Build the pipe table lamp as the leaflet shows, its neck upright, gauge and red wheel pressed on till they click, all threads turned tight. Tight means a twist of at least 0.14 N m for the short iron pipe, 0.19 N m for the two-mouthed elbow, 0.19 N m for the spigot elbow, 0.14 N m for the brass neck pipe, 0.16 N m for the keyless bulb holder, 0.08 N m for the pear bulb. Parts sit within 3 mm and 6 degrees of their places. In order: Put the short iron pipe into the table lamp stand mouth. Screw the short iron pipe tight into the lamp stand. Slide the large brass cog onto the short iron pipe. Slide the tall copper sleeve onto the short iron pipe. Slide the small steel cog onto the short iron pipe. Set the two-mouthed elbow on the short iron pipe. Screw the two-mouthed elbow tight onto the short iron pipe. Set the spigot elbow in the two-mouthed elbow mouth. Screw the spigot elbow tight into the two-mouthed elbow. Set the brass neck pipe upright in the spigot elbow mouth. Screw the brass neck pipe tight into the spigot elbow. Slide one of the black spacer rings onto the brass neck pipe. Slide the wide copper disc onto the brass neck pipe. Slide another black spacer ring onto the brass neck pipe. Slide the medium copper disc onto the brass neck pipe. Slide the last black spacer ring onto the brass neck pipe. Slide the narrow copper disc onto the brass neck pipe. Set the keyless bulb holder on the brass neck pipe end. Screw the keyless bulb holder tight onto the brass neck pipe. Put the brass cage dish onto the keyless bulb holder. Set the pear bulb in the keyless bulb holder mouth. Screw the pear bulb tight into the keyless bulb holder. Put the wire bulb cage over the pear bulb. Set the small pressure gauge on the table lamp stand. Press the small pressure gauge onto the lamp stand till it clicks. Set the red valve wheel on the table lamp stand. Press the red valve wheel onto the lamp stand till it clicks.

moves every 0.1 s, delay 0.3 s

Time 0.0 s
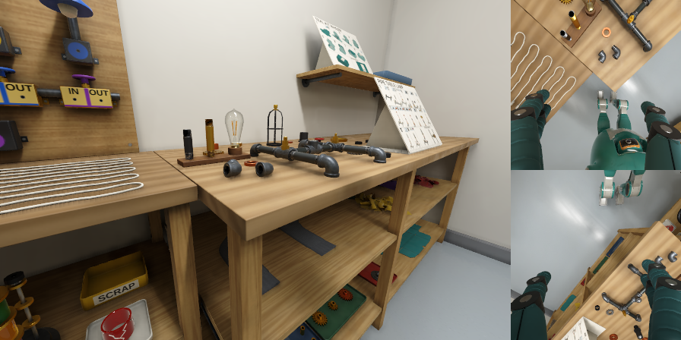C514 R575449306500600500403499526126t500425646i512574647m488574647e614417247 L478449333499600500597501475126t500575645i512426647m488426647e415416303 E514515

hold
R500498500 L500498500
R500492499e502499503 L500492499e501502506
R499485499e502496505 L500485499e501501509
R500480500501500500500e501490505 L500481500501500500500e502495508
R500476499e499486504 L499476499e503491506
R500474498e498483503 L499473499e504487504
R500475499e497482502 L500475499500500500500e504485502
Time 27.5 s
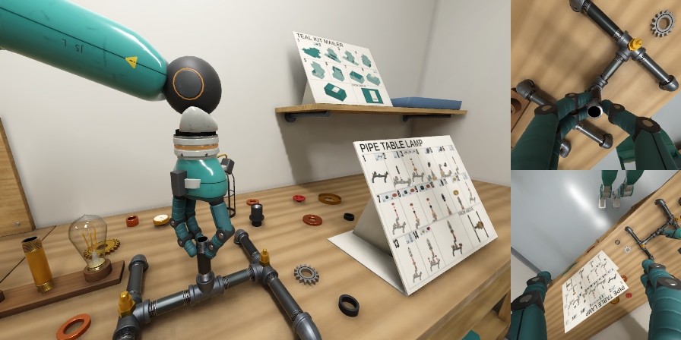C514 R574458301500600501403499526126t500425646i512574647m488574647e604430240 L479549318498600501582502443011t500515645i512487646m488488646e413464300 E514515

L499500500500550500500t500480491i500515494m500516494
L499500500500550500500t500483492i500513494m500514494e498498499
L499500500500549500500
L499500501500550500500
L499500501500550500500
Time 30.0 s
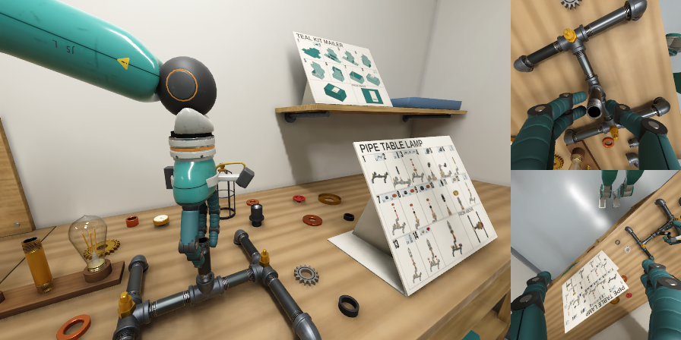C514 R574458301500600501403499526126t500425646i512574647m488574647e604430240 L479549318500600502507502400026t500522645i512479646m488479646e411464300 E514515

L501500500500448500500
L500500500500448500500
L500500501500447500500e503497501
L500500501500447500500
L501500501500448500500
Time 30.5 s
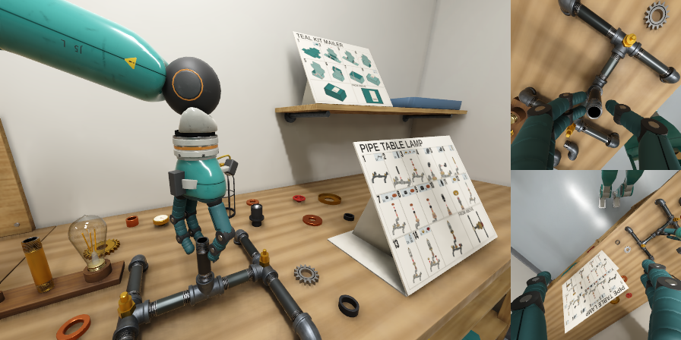C514 R574458301500600501403499526126t500425646i512574647m488574647e604430240 L480549318499600501586502449027t500522645i512479646m488478647e413464300 E514515

L500499501500448500500
L499500501500448500500
L499500501500448500500e500497499
L500500500500448500500
L500499500500448499500
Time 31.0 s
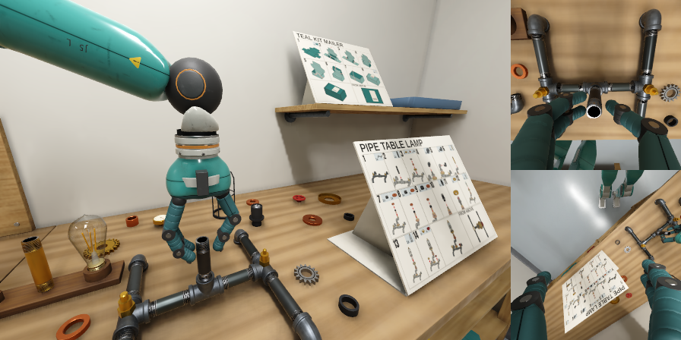C514 R574458301500600501403499526126t500425646i512574647m488574647e604430240 L480549319498600499590502544027t500522645i512479646m488478647e414463300 E514515

L499501500499448500500
L499500501499448500500e499496500
L499500500500448500500
L499500500500448500500
L499500500500448500500
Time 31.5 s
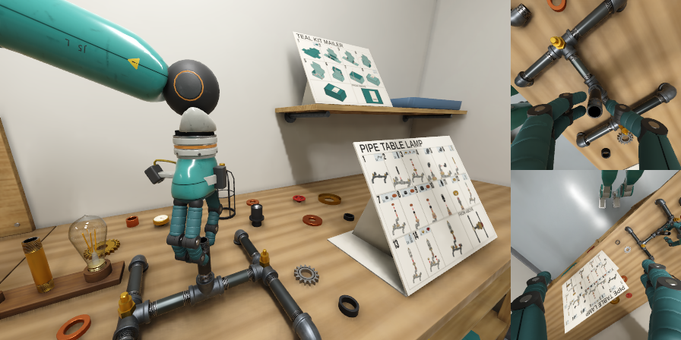C514 R574458301500600501403500526126t500425646i512574647m488574647e604430240 L479549319500600498514502599027t500522645i512479646m488478647e413463300 E514515

L499500499500448500500
L499500499500451500500t500496500i500504500m500505500e499495499
L499500500500470500500i500505500
L500500500500489500500t500496500m500506500
Lt500496500i500505500m500506500
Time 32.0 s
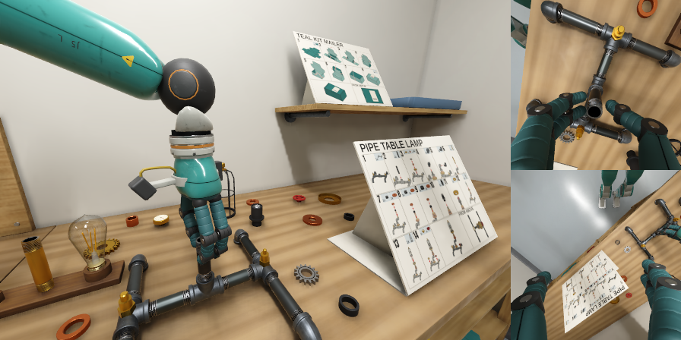C514 R574458301500600501403499526126t500425646i512574647m488574647e604430240 L479549319501600499427502568027t500522645i512479646m488478647e412462300 E514515

L500500500t500496500i500505500m500506500
Lt500496500i500505500m500501499
Lt500496499i500503499m500504498
Lt500487494i500510496m500512495
Lt500482492i500514494m500516494
Lt500483492
L500499500500504500500t500483492i500514494m500515494
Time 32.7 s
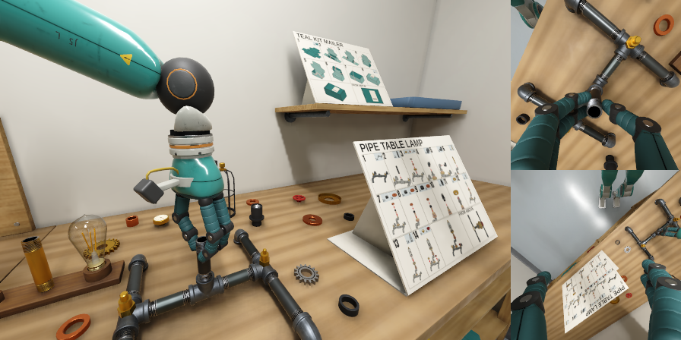C514 R574458301500600501403499526126t500425646i512574647m488574647e604430240 L479549319501600499416501554012t500516645i512486647m488486646e412460300 E514515

L500500500500521500500
L500500501500539500500
L501499501500548500500
L501500500500550500500
L501500500500549500500e503500500
L501500500500549500500
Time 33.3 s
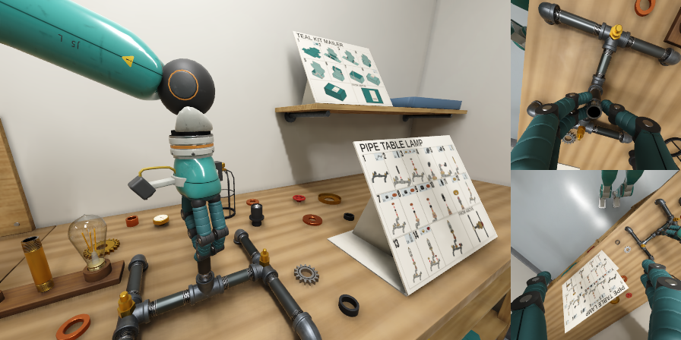C514 R574458301500600501403499526126t500425646i512574647m488574647e604430240 L479549319501600499443502582011t500515645i512487646m488487646e412461300 E514515

L501500500501550500500
L501500500500551500500
L501499500500550500500
L501500499500549500500e501499501
L500500499501550500500
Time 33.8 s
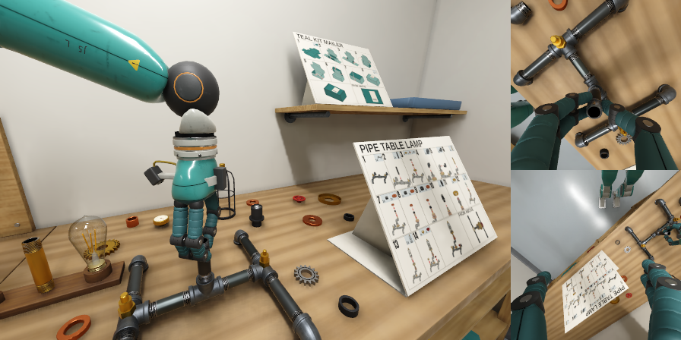C514 R574458301500600501403499526126t500425646i512574647m488574647e604430239 L479550319499600498531502595011t500515645i512487646m488487646e413463300 E514515

L500499499501550500500
L500499499500550500500
L500500499500549500500
L500500499500550500500e500498499
L500500499500550500500
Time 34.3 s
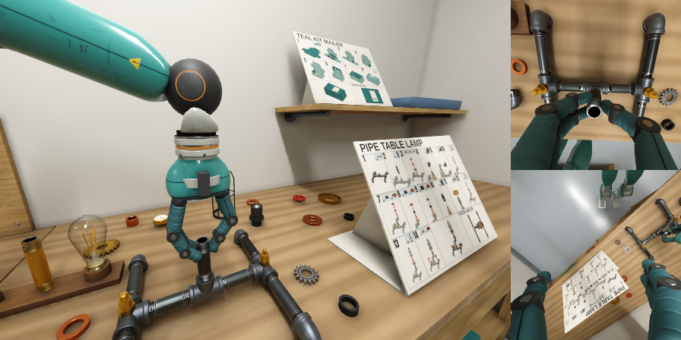C514 R574458301500600501403499526126t500425646i512574647m488574647e604430240 L479549319498600500595502531011t500515645i512487646m488487646e413463300 E514515

L500500499500549500500
L499500499500550500500
L499499499500550500500
L499499499500550500500e497498499
L499500500500550500500
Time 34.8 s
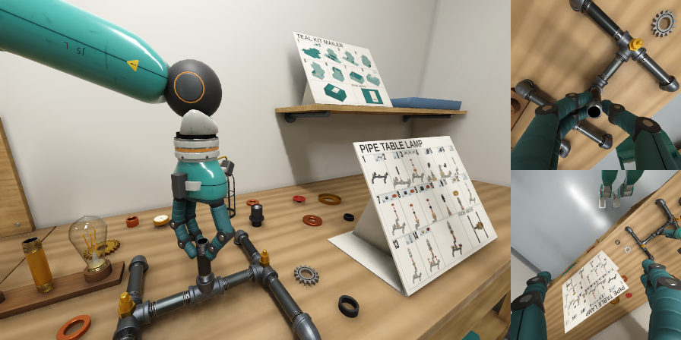C514 R574458301500600501403499526126t500425646i512574647m488574647e604430239 L480550318498600501582502443011t500515645i512487646m488487646e413464300 E514515

L499500500500550500500
L499499500500549500500
L499500500500549500500e497498499
L499500500500550499500
L499499500500550500500
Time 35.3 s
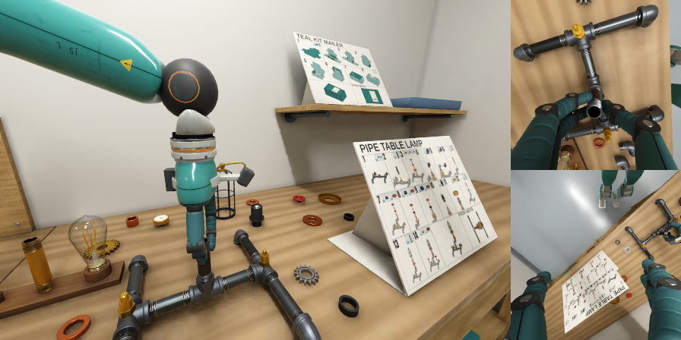C514 R574458301500600501403499526126t500425646i512574647m488574647e604430240 L479550318500600502503502400011t500515645i512487646m488487646e412465300 E514515

L499499501500550500500
L499500501500547500500
L499499500500529500500
L500499500
hold
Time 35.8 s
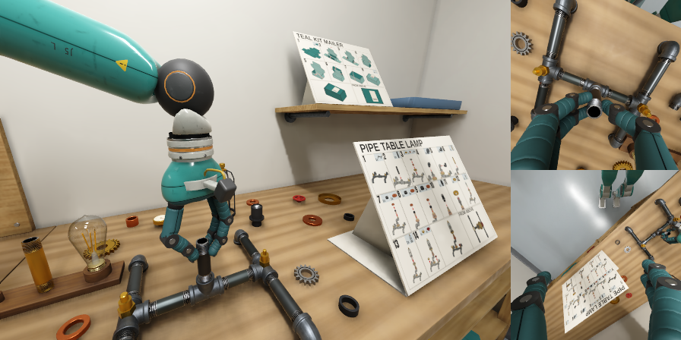C514 R574458301500600501403499526126t500425646i512574647m488574647e604430239 L479550318501600501422502437011t500515645i512487646m488487646e410465299 E514515

L500499500500500500500m500514495
hold
Lt500487494i500510496m500510496
Lt500496499i500504499m500504499
L500500500500498500500t500501500i500499500m500499500
L500500500500492500500t500502500i500498500m500498500e501496500
L500500500500484500500t500503499i500497499m500497499
L500500499500469500500t500504500i500496500m500496500
L500500499500455500500t500505500i500494500m500494500
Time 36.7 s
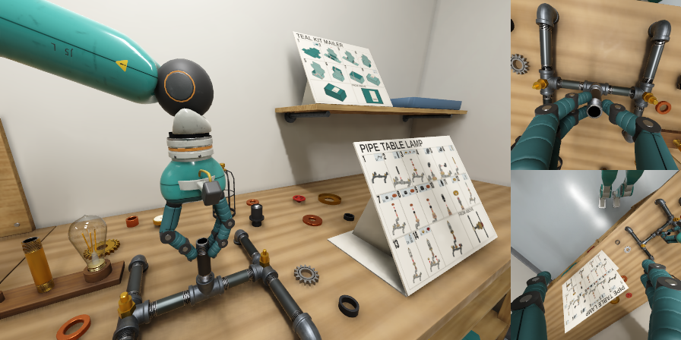C514 R574458301500600501403499526126t500425646i512574647m488574647e604430239 L479549318501600501413502451013t500516645i512486647m488486647e410465299 E514515

L501500499500449500500
L501500500500448500500e503498501
L501500500500448500500
L501500500500448500500
L501500500500448500500
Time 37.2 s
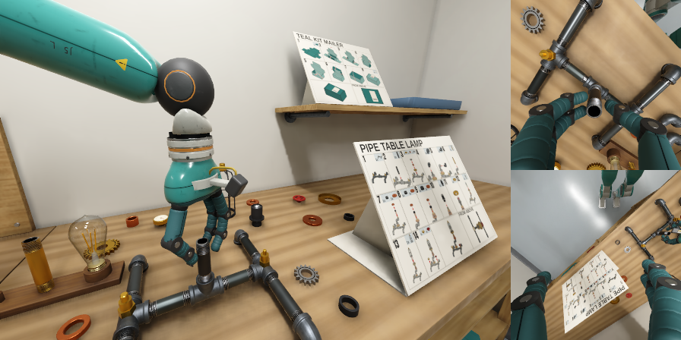C514 R574458301500600501403499526126t500425646i512574647m488574647e604430239 L479549318501600502459502409025t500522645i512480646m488480647e411465299 E514515

L501500501500447500500e503498501
L501500501500447500500
L501500501500448499500
L501500500500448499500
L500500501500448500500e503497500
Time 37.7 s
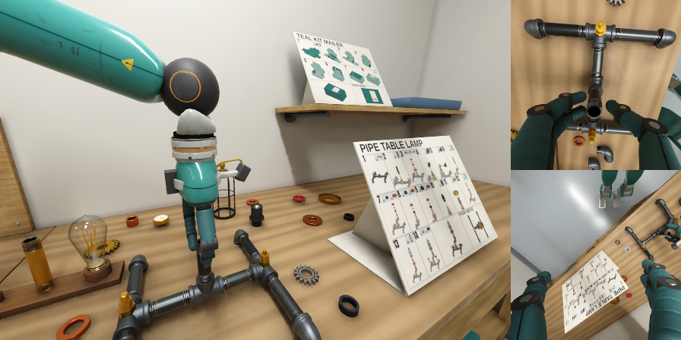C514 R574458301500600501403499526126t500425646i512574647m488574647e604430240 L479549318499600502553502415027t500523645i512478646m488479647e413464300 E514515

L500500501499449500500
L500499501500448500500
L500501500500447500500
L500500501500448500500
L499500501499448500500e500497500
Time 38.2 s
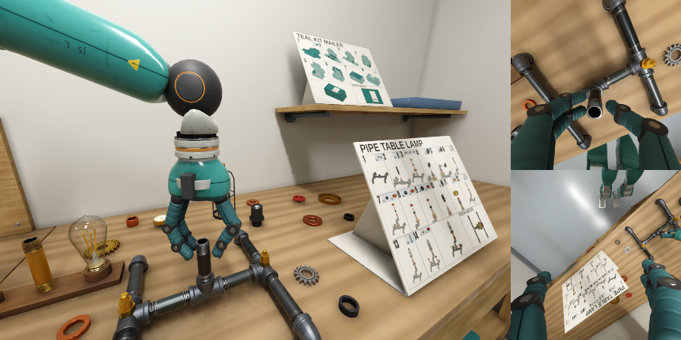C514 R574458301500600501403499526126t500425646i512574647m488574647e604430239 L480549319498600500600502495027t500523645i512478646m488479647e414464300 E514515

L499500501500448500500
L499499501500448500500
L499499501500448500500
L499500500500447500500
L499500500500448500500e499496499
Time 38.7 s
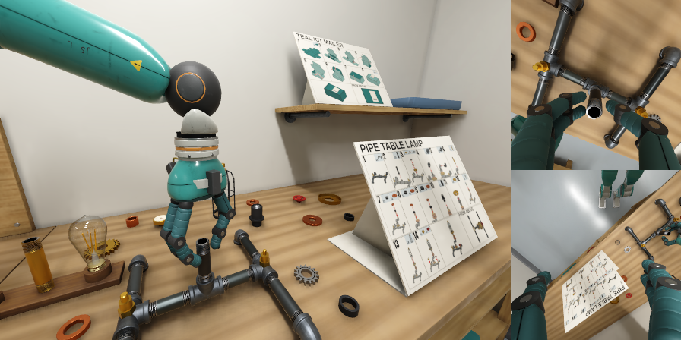C514 R574458301500600501403499526126t500425646i512574647m488574647e604430240 L479550319499600499559502581027t500523645i512478646m488479647e414463300 E514515

L499500500500448500500
L500500500500448500500
L499501499499448500500
L499500499499451500500t500497500i500504500m500504500e499496499
L499500499500469500500t500496500i500505500m500505500
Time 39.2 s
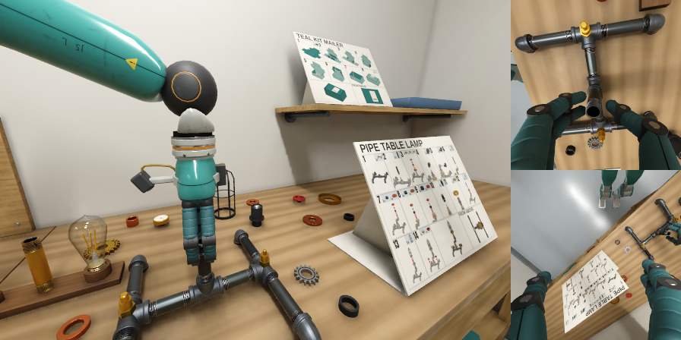C514 R574458301500600501403499526126t500425646i512574647m488574647e604430239 L479549319500600499467501594027t500523645i512478646m488479647e413462300 E514515

Lt500496500m500505500
L500500500t500496500i500505500m500505500
Lt500496500i500505500m500505500
Lt500496501i500505500m500501500
Lt500496501i500501500
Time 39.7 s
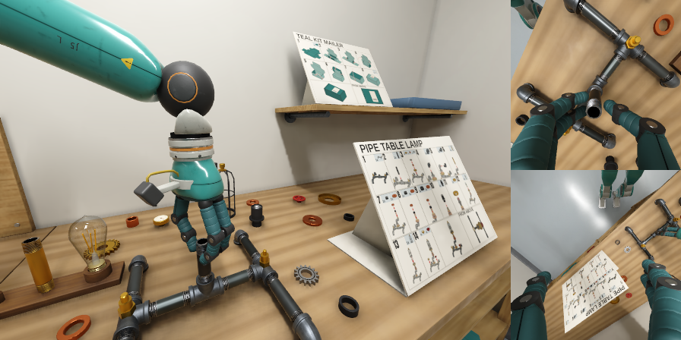C514 R574458301500600501403499526126t500425646i512574647m488574647e604431239 L479550319501600499416501554020t500519645i512482647m488483647e412461300 E514515

Lt500492497i500507497m500509497
Lt500485492i500513494m500515494
Lt500483491i500515494m500517493
L500500500500503500500t500483491i500515494m500517493
L501499500500520500500t500483492i500515494
L501499501500539500500t500482492i500515494
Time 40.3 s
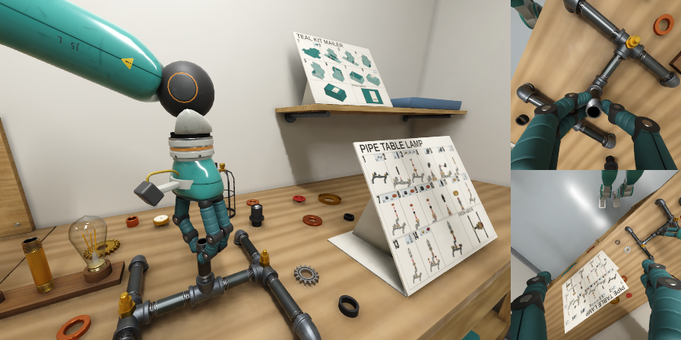C514 R574458301500600501403499526126t500425646i512574647m488574647e604430239 L479550319501600499416502554011t500514645i512486646m488486647e412461299 E514515

L501499501500548500500t500481491i500516494
L501499500500550500500
L501500500500550500500m500517493e502499501
L501500500500550500500t500480490i500516493
L501499500501550500500t500479490i500517493m500518493
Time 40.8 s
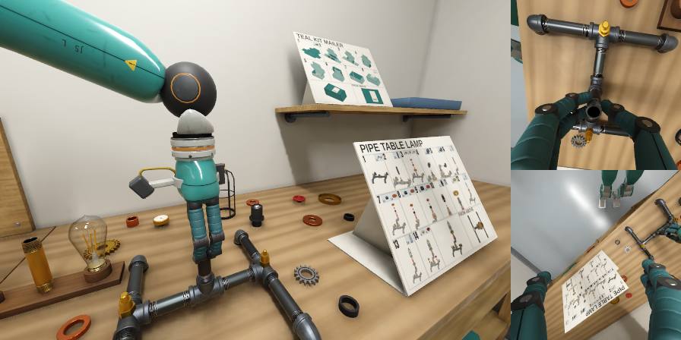C514 R574458301500600501403499526126t500425646i512574647m488574647e604430239 L479550319500600498458502591010t500514645i512487646m488487646e413463300 E514515

L501499500501550500500t500479489
L501500500500550500500i500518492m500518492
L501500499500550500500t500478489m500519492
L500500499500550500500e501498500
L500500499500550500500t500477488i500519492m500520491
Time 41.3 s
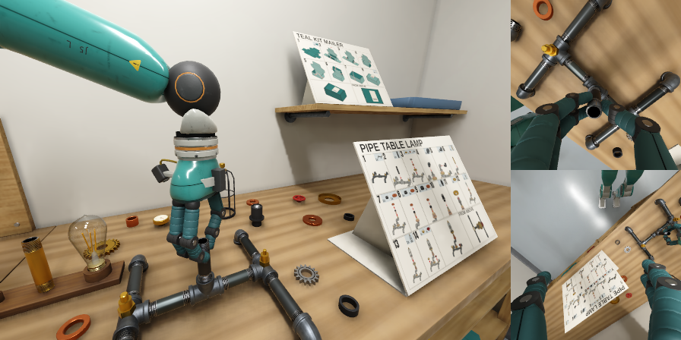C514 R574458301500600501403499526126t500425646i512574647m488574647e604430239 L479550319499600499548502588010t500514645i512487646m488487647e413463300 E514515

L500500499500550500500
L500499499500550500500t500476487i500519491
L500499499500550500500
L500500499500549499500e498499499
L499500499500550499500
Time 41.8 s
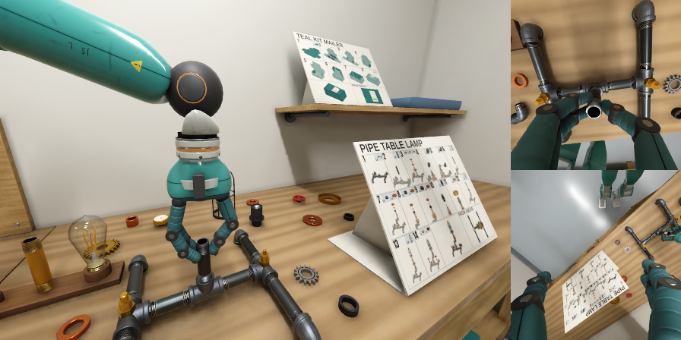C514 R574458301500600501403499526126t500425646i512574647m488574647e604430239 L480550319498600500599502513010t500514645i512487646m488487647e414464300 E514515

L499499499501550500500
L499500499501550500500
L499500500500549500500
L499499500500549500500e498498500
L499499500500550500500
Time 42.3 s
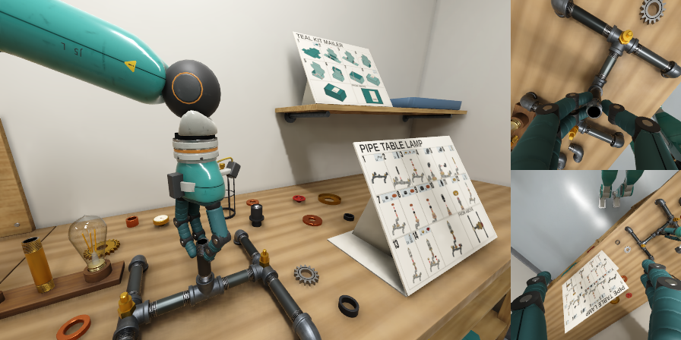C514 R574458301500600501403499526126t500425646i512574647m488574647e604430239 L479550318499600502570502428010t500514645i512487646m488487647e413464300 E514515

L499500500500550500500
L499499500500550500500
L499499501500550500500
L499500501500550500500e499498499
L499499501500550500500
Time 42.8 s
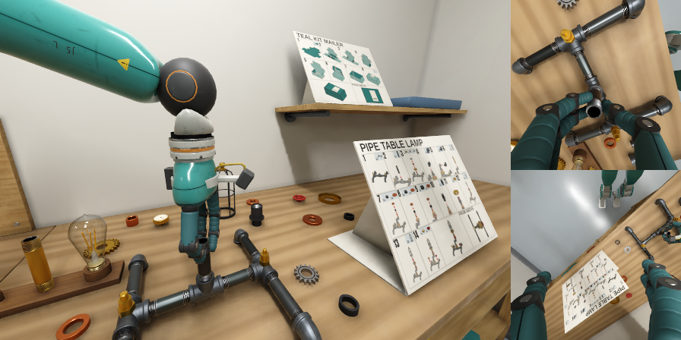C514 R574458301500600501403499526126t500425646i512574647m488574647e604430240 L479550318500600502485502401010t500514645i512488646m488487647e411464300 E514515

L499499501500547500500
L499500501500530500500
hold
hold
hold
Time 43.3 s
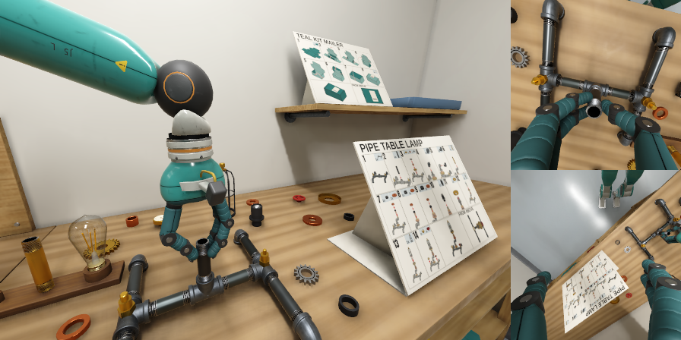C514 R574458301500600501403499526126t500425646i512574647m488574647e604430240 L479550318502600501414502449010t500514645i512487646m488487647e410465299 E514515

Lt500487494i500510496m500511496
L500499500500498500500t500500501i500501500m500501500
L500499500500492500500t500501500i500499500m500499500
L500500500500483500500t500502500i500497500m500497500
L500500500500468500500t500503499i500496499m500497499
L500500499500455500500t500506499i500493499m500493499e503497501
L501500499500449500500t500506500i500493500m500494500
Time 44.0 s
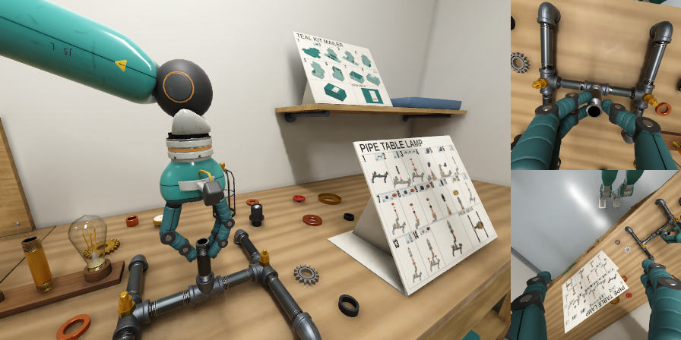C514 R574458301500600501403499526126t500425646i512574647m488574647e604430240 L479550318502600501415502448013t500516646i512486647m488486647e410465299 E514515

L502500499499448500500t500503500i500496500
L501500500499448500500
L500500500500448500500
L501500500500448500500e504497500
L502500500500448500500
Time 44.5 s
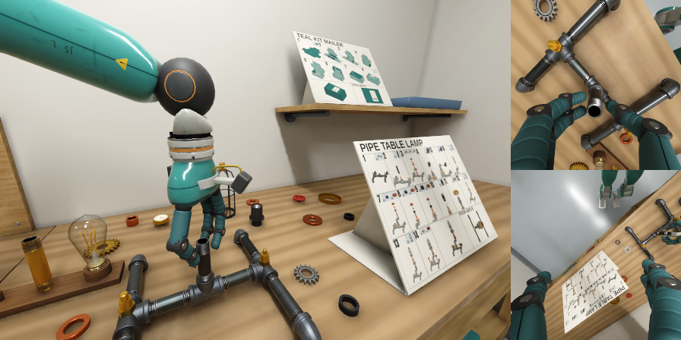C514 R574458301500600501403499526126t500425646i512574647m488574647e604430240 L479549318501600502478502403027t500523645i512478646m488479647e411464300 E514515

L501500501500448500500
L500502500499448500500
L501500501500448500500
L501499501500448500500e503497501
L500499501500448500500
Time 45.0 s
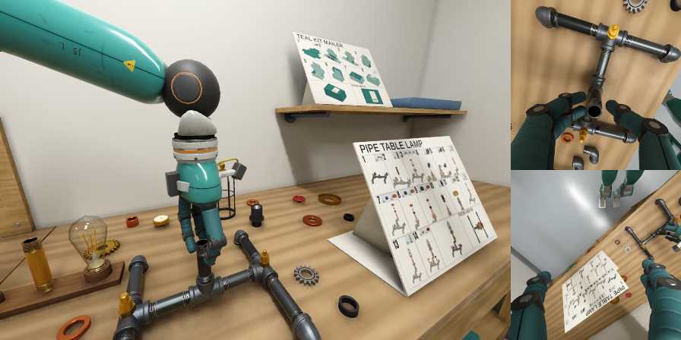C514 R574458301500600501403499526126t500425646i512574647m488574647e604431239 L479550318499600501568502427027t500523645i512478646m488479647e413465300 E514515

L500500501500447500500
L500500501500447500500
L499500501500448500500e500497500
L499500501500448500500
L500500501500448500500
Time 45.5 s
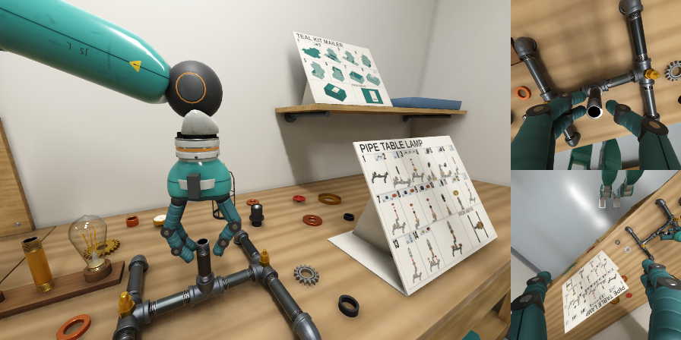C514 R574458301500600501403499526126t500425646i512574647m488574647e604430240 L480550319498600500599502516027t500523645i512478646m488479647e414464300 E514515

L499499500500448500500
L499500500500448500500
L499500500500448500500e499496499
L499500500499448500500
L499499500500448500500
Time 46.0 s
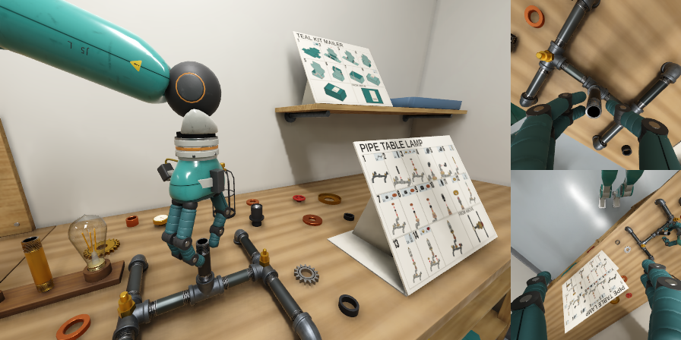C514 R574458301500600501403499526126t500425646i512574647m488574647e604430240 L479550319499600499542502591027t500523645i512478646m488479647e413463300 E514515

L499501500500448500500
L499500500500448499500e499496499
L499500499500451500500t500497501i500503501m500505500
L500500499500469500500t500496501i500504501
Lt500496500i500504500m500506500
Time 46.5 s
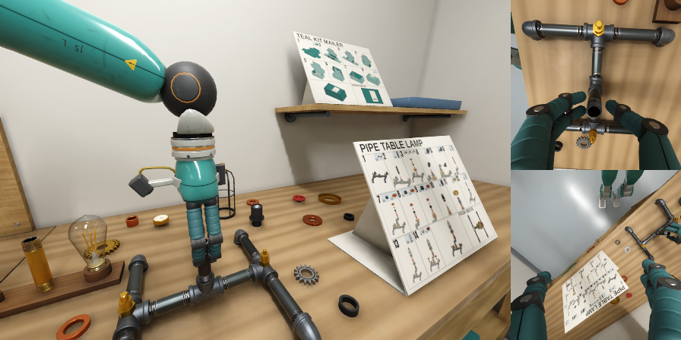C514 R574458301500600501403499526126t500425646i512574647m488574647e604430240 L479550319501600499449502586027t500523645i512478646m488479647e412462300 E514515

Lt500494500i500506500m500506500
Lt500494500i500506500m500506500
Lt500495500i500505500m500506500
Lt500498499i500501499m500502499
Lt500481491i500514494m500515493
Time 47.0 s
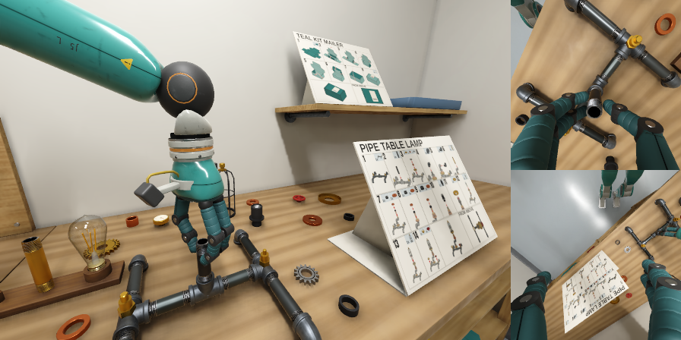C514 R574458301500600501403499526126t500425646i512574647m488574647e604430240 L479550319502600499416502554017t500518646i512483647m488484647e412461300 E514515

Lt500465478i500527486m500528485
Lt500457466i500535479m500537477
L500499500500503500500t500458467
L501499500500521500500t500459469
L501498500500540500500
L501499500500548500500
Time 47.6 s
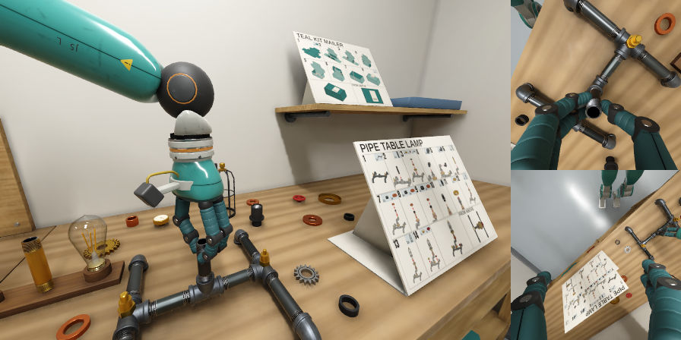C514 R574458301500600501403500526126t500425646i512574647m488574647e604430239 L479550319501600499416502554009t500513645i512487646m488487646e412461300 E514515

L502499500500550500500
L502498500501551500500e504499501
L501499499501550500500t500463473i500531482m500533480
L501499499501550500500
L501499499500550500500t500467479i500527486m500529484
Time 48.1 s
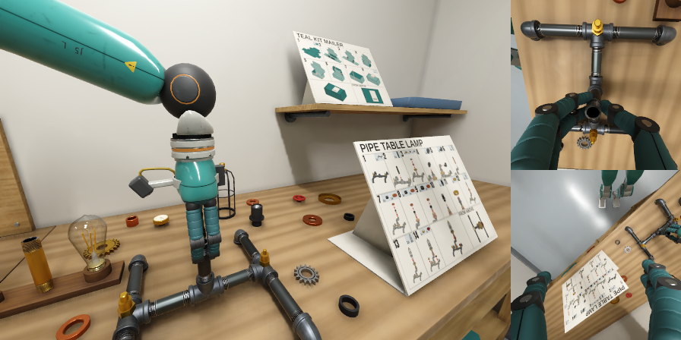C514 R574458301500600501403499526126t500425646i512574647m488574647e604430239 L479550319501600498468502595008t500513644i512487646m488487646e412463300 E514515

L501499499500551500500t500464476i500530484m500532482
L501499499501551500500e502498501
L501499499501551500500
L500499499501550500500t500468480i500526487m500528485
L500499499501550500500t500469482i500525488m500527486
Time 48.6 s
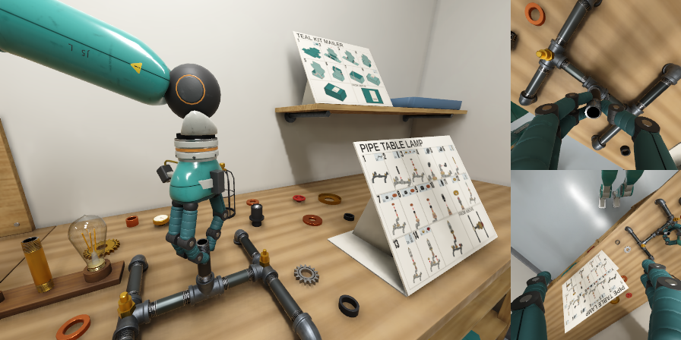C514 R574458301500600501403499526126t500425646i512574647m488574647e604430239 L480550319499600498557502582009t500513644i512487646m488487646e413464300 E514515

L500499499500550500500
L500499499500550500500e499498499
L500499499500550500500
L499499499500550500500
L499499499500550499500
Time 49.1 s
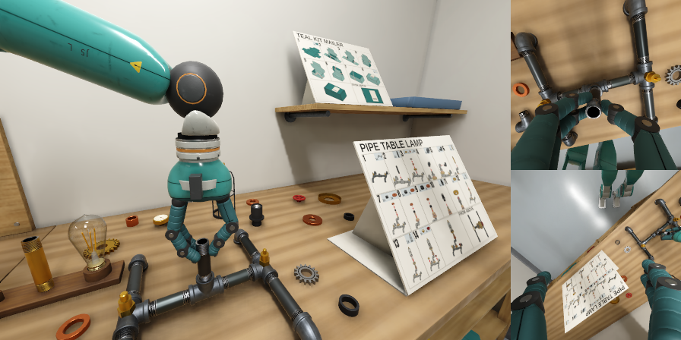C514 R574458301500600501403499526126t500425646i512574647m488574647e604430240 L480550319498600500600502501009t500513645i512487646m488487646e414464301 E514515

L499499500500550499500
L499499500501551500500e498497499
L499499500501551500500
L499499500500550500500t500465477i500528485m500530483
L500499500500550500500t500462473i500531482m500533480
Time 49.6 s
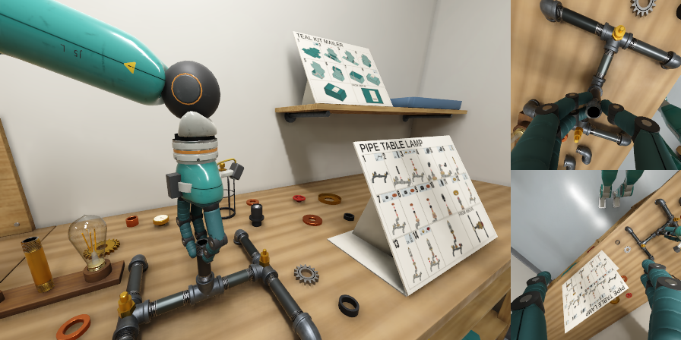C514 R574458301500600501403499526126t500425646i512574647m488574647e604430240 L480550318499600501561501420009t500514645i512487646m488488646e412465300 E514515

L500499501500550500500t500460471i500533481m500535479
L500499501500550500500t500459469i500535479m500535478e499498499
L500499501500547500500
L501499500500530500500
L502499499500512500500i500537478m500532480
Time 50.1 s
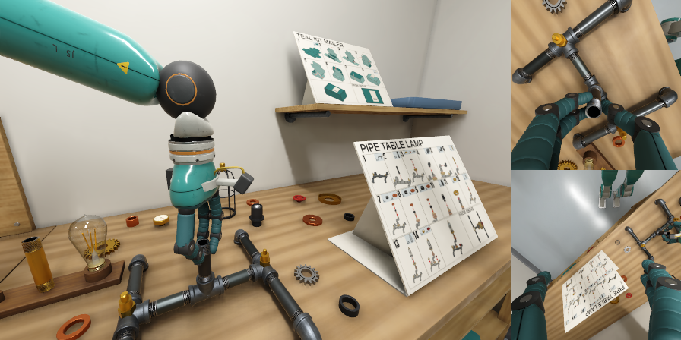C514 R574458301500600501403500526126t500425646i512574647m488574647e604430240 L479550318500600502472502404008t500513645i512487646m488489646e411465300 E514515

hold
Li500542474m500510495
Lt500468479i500534482m500504498
Lt500488495i500513496m500502499
Lt500501500i500499500m500500499
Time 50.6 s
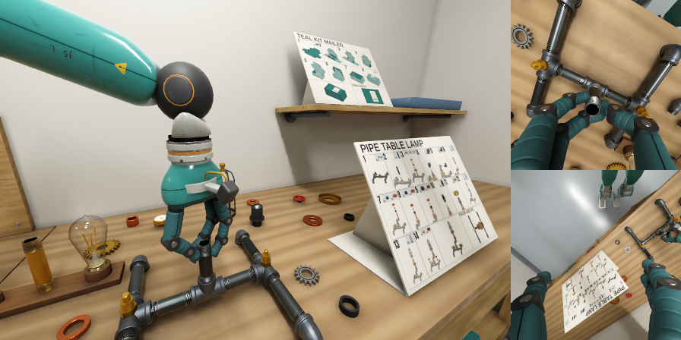C514 R574458301500600501403500526126t500425646i512574647m488574647e604430239 L478550318501600502432502426000t500512644i512483647m488506638e411465299 E514515

Lt500502500i500498500m500499499
Lt500503500i500498500m500497500
Lt500503499i500497499m500496500
Lt500510500i500493499m500478505
Lt500509501m500470507
Lt500506501i500498500m500466507
Lt500502501m500472505
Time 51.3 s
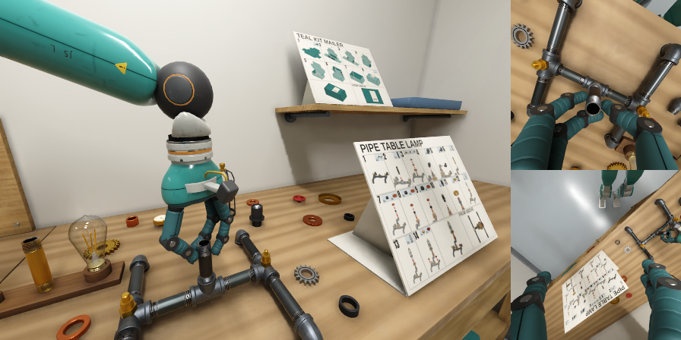C514 R574458301500600501403500526126t500425646i512574647m488574647e604430239 L478550319501600502432502426007t500516644i512480647m488504638e411465299 E514515

L500498500m500494502
L499489500i500501500m500506500
L499478500500499500500
L498468501500495500500m500506500
L495464502499490500500t500505500i500495500m500498500
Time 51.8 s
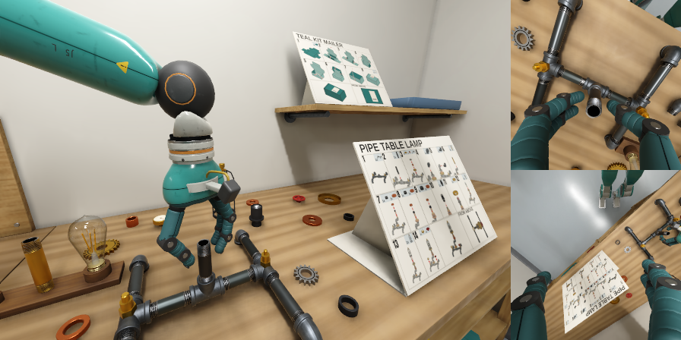C514 R574458301500600501403499526126t500425646i512574647m488574647e604430240 L479550318501600502432502426036t500524645i512476647m488467647e411465299 E514515

L486471507499485499500t500514500i500487500m500488500
L476483512499481499500t500521500i500479500m500479500
L465498517499473500500t500522500i500478500m500478500e478495489
L457508521499465500500e477499488
L452514524499459500500e476503487
